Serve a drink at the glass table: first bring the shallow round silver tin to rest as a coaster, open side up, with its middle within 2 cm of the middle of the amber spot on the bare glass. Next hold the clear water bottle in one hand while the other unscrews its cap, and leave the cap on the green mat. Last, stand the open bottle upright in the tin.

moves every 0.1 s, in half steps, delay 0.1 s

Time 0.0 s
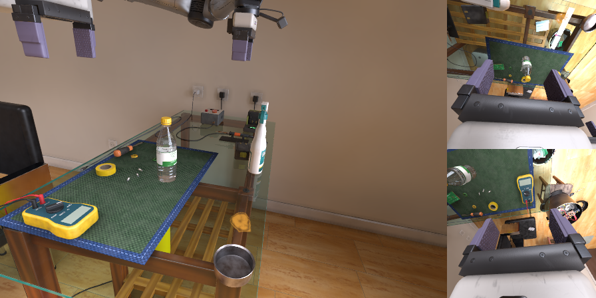C523 R429509362500600500477500403094e392495296 L515506429500600500477500403094e478467502

hold
B505500500
B517500500
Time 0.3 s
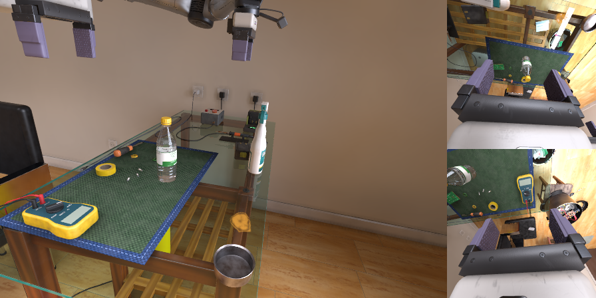C523 R429510362500600500477500403094e392495296 L515506429500600500477500403094e478467502

B532500500
B545500500
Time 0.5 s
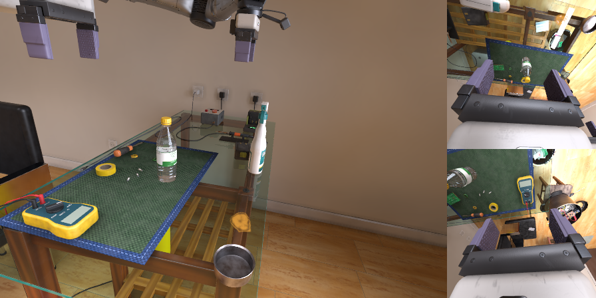C523 R432510361500600500477500403094e394495296 L518507428500600500477500403094e481467501

B553500500
B554500500
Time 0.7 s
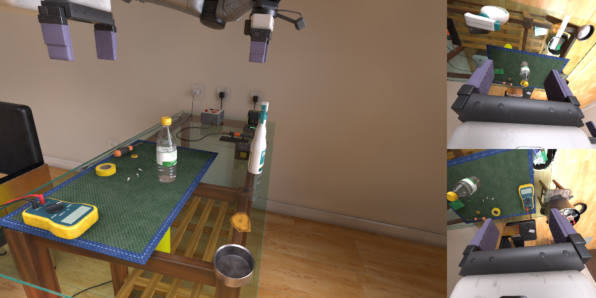C523 R443509358500600500477500403094e404495294 L530506426501600500477500403094e490467499

B550500500
B540500500
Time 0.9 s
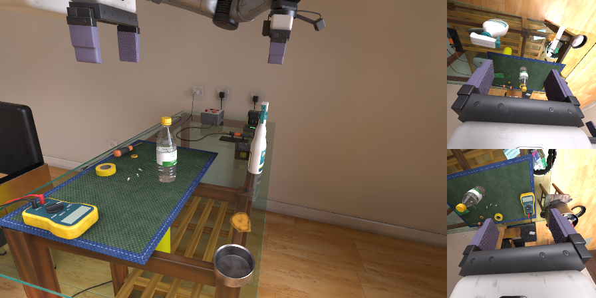C523 R455509356500600500477500403094e415495291 L542506423501600500477500403094e502467496

B526500500
B511500500
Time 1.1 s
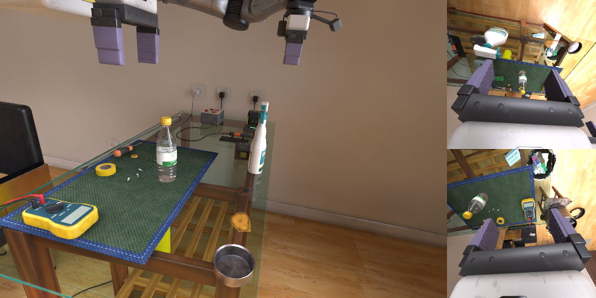C523 R464509354500600500477500403094e425495289 L550506421501600500477500403094e511467494

hold
hold
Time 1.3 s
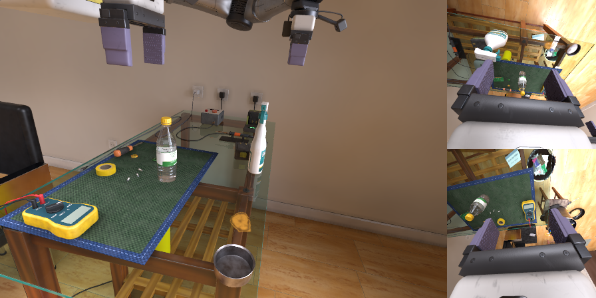C523 R465509353500600500477500403094e428495288 L551506421500600500477500403094e514467494

hold
hold
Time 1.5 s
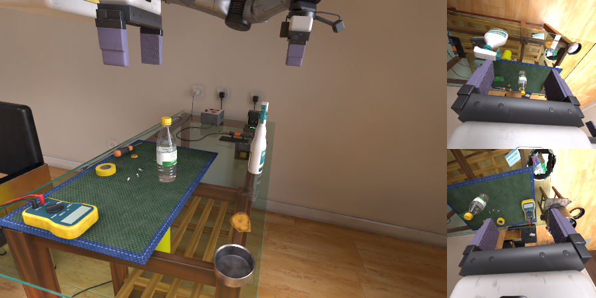C523 R464510354500600500477500403094e427495288 L550506421500600500477500403094e514467494

hold
hold
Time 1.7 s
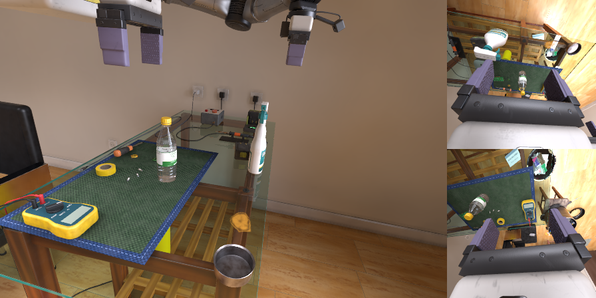C523 R464509353500600500477500403094e427495288 L550506421500600500477500403094e513467494

R515514494e498490492 L500500500500516500500
R532530487e499476488 L500500500500534500500
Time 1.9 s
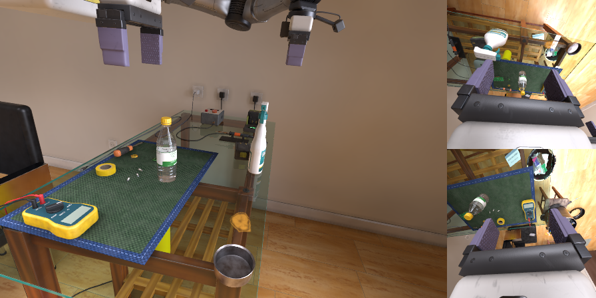C523 R465510353500600500478500403094e427495288 L550506421500600500476500403094e514467494

R549544481e501466481 L500500500500554500500
R562556477e506466484 L500500500500570500500
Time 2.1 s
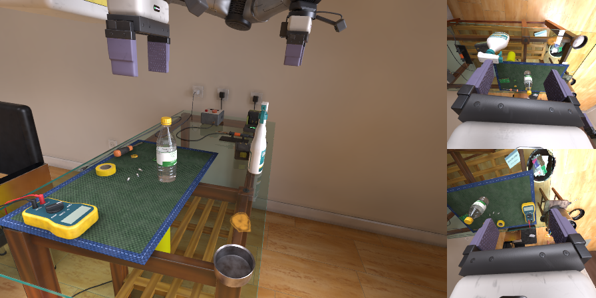C523 R469514352500600500477500403094e427493287 L550506421500600500461500408094e514467494

R569566473e509486495 L500500500500580500500
R573572472e510508508 L500498500500586500500
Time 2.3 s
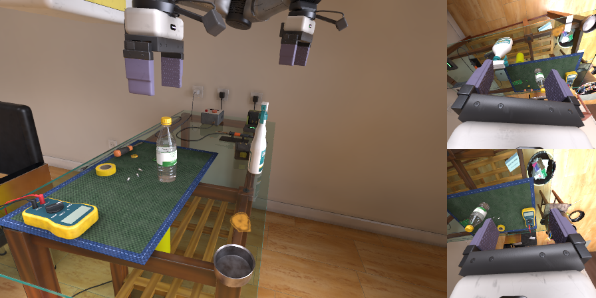C523 R476521349500600500477500403094e428489285 L550506421500600500436500423094e514466494

R570576475 L500500500498590501500
R568580475 L500500500498590501500
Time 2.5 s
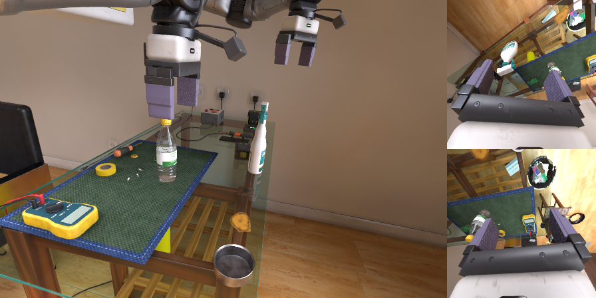C523 R484529346500600500477500403094e429490286 L550506421500600500415500448094e514465494

R564584477 L500500500500590500500
R558586478 L500500500499590498500
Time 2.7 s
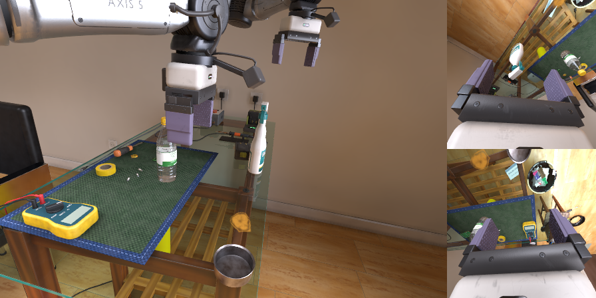C523 R492538343499600500477500403094e431493288 L550506421500600500402500480094e514465494

R555590481 L500500500499590498500e501488504
R551594482e516540537 L500500500500590500500
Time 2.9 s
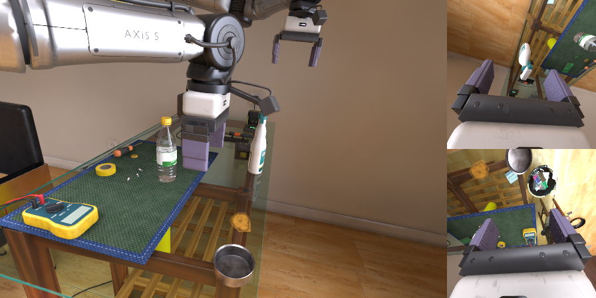C523 R498547341499600500477500403094e433496291 L550506421500600499401501514094e514465494

R545596484 L502498499500590500500
R540598485 L500500500500590500500
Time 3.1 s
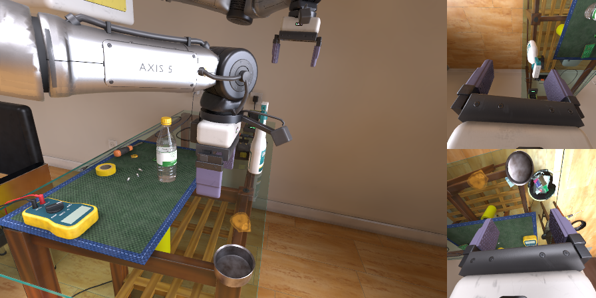C523 R504558339499600500477500403094e435500295 L551506421500600500411500547094e514463494

R536600488 L498500501500590500500
R534600489 L500500500500590500500
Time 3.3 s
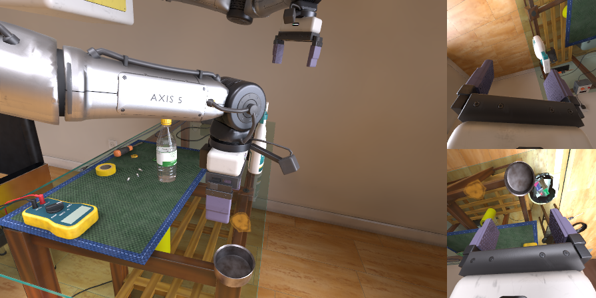C523 R508568337499600500477500403094e437504299 L550506421500600500432500574094e514462494

R531596492 L500500500500590500500
R527586493 L500500500498588501500e501486504
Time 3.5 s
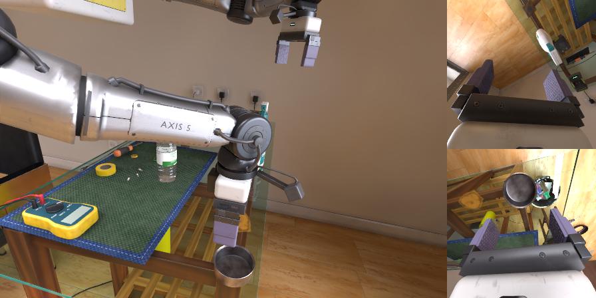C523 R511579336499600500478500403094e439508304 L550506421500600500461500592094e514462494

R519566495 L500500500498580501500
R512542497 L501500502500568500500
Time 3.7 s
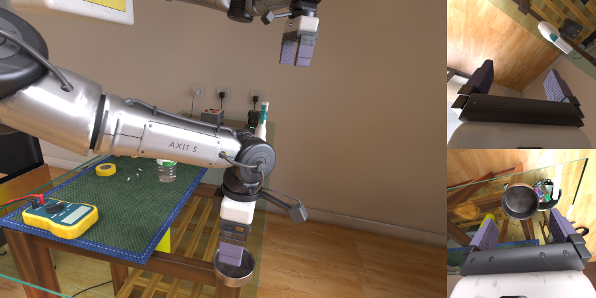C523 R514588335499600500478500403094e442511310 L550506421500600500493500600094e515461494

R506520498 L500500500500552500500
L500500500500534500500
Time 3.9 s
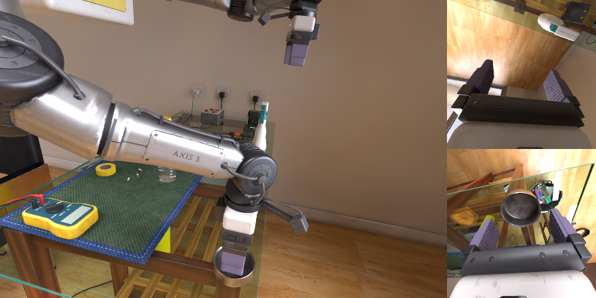C523 R515592335500600500477500403094e443512313 L550506421499600500516500599094e515460494

L500500500500516500500
L500500500
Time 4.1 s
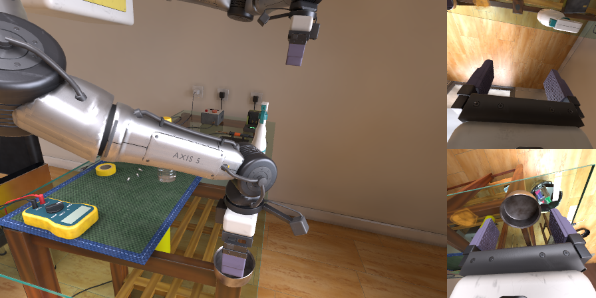C523 R515592335500600500477500403094e444513313 L550506421499600500527500596094e515460494

hold
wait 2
R496518501
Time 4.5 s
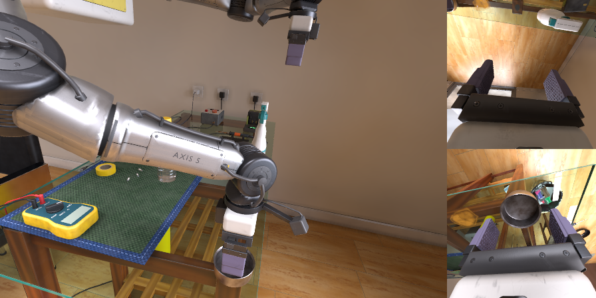C523 R515592335500600500477500403094e444513313 L550506421499600500527500596094e515460494

R493536504
R493540504
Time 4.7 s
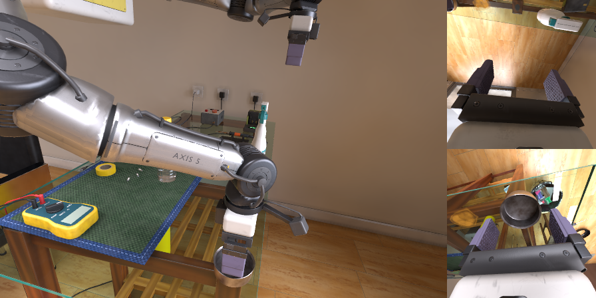C523 R515593335500600500477500403094e444513314 L550506421499600500527500596094e515460494

R498534501
R502528499
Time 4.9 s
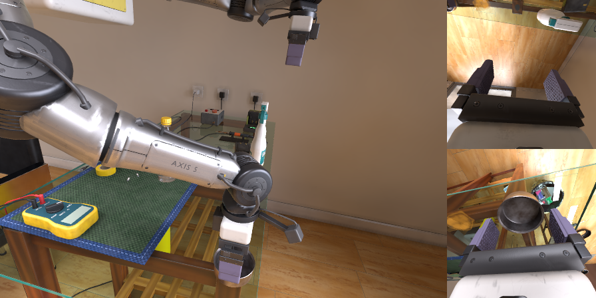C523 R514598335500600500477500403094e444515316 L550506421499600500527500596094e515460494

R502524499
R500516500
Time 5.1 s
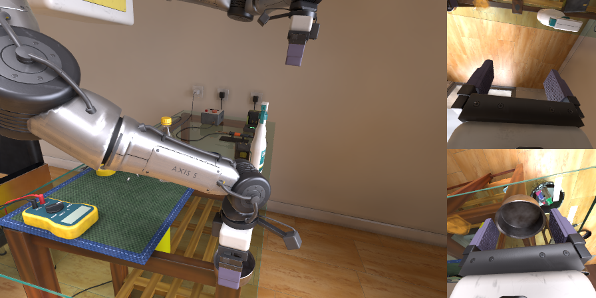C523 R514601335500600500477500403094e445516318 L550506421499600500527500596094e515460494

hold
hold
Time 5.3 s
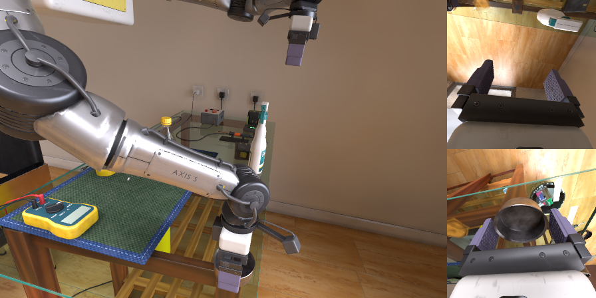C523 R514603335500600500477500403094e445516320 L550506421499600500527500596094e515460494

R500498500500500500486
hold
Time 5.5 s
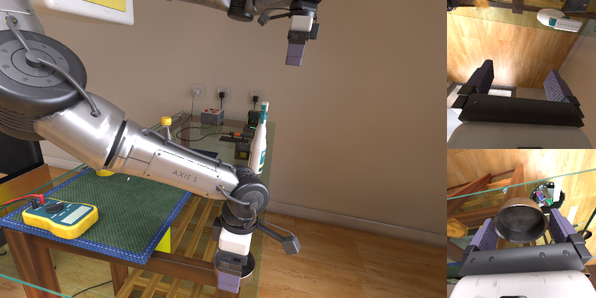C523 R514603335500600500477500403094e445516320 L550506421499600500527500596094e515460494

R500500500
hold
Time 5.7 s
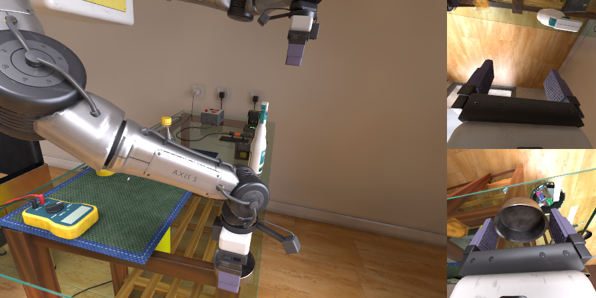C523 R514603335500600500478500403094e445516320 L550506421499600500527500596094e515460494

hold
hold
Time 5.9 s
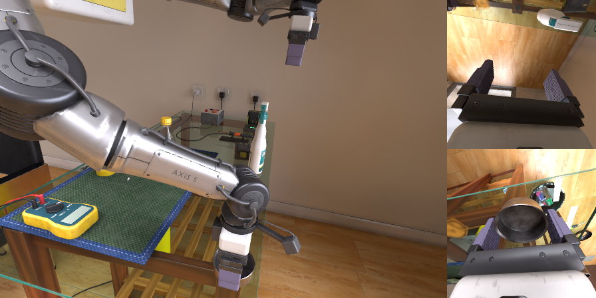C523 R514603335500600500478500403085e445516320 L550506421499600500527500596094e515460494

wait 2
R502482508e501490489
R505466519
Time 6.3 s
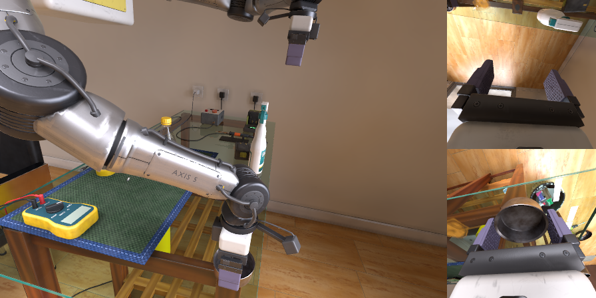C523 R514603335500600500478500403085e445516320 L550506421499600500527500596094e515460494

R511470549
R518486582
